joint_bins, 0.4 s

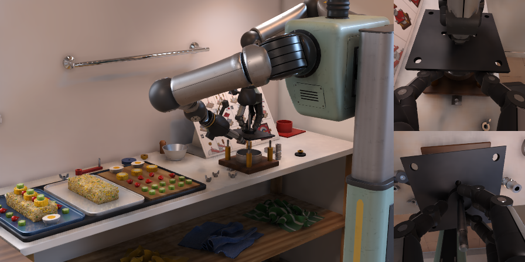R joints 109 31 -121 108 -67 8 -99, 501 -171 152, 1 -3 -100, -11 -99 3, 34, tips 0 -26 144, 23 7 147, 0 26 147, -23 6 146. L joints 68 29 -91 91 -35 15 140, 508 -99 117, -8 -82 -57, -99 13 -3, 44, tips 0 32 145, 23 -102 129, 0 -30 146, -23 -103 129. Torso joints 757. Base. Camera -925 1640 748, 66 -71 -26, -73 -68 0

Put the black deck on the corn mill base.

128 128 128 128 128 128 128 100 128 120 129 128 141 128 128 135 128 128 139 129 128 128 128 128 128 128 128 89 128 128 128 128 128 128 128 128 128 128 128 128 128 128 128 128
